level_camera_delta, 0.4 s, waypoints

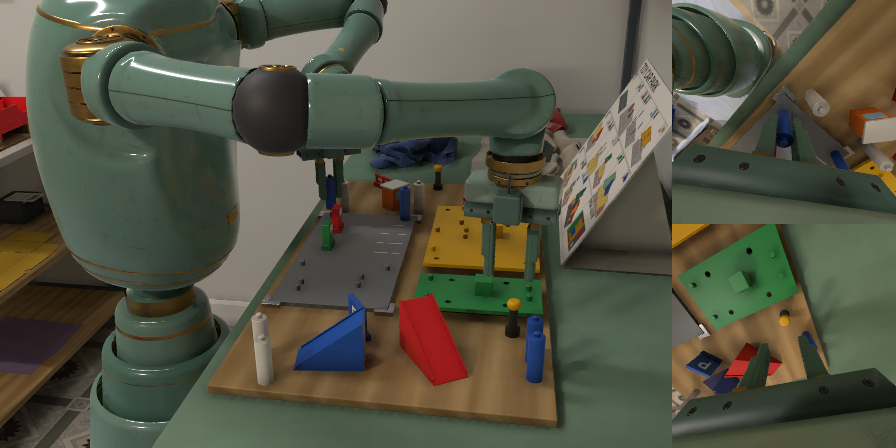R 203 418 843, 0 100 1, 92 0 -39, 40. L -30 468 1295, 0 100 -1, 95 0 30, 19. Base. Camera 1338, -2 38 92, 100 4 0

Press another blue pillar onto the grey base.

R517515420499512500500 L500500500500500500481 B500500500
